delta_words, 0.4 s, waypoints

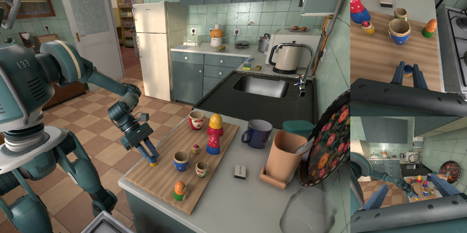R -374 131 331, 68 7 73, 72 -26 -64, 110. L -102 469 495, 56 72 -41, -59 0 -81, 22. Camera 514, -2 52 86, 100 4 0

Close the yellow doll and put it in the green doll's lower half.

L right 5 up 23 away 2 ccw 1 close 12
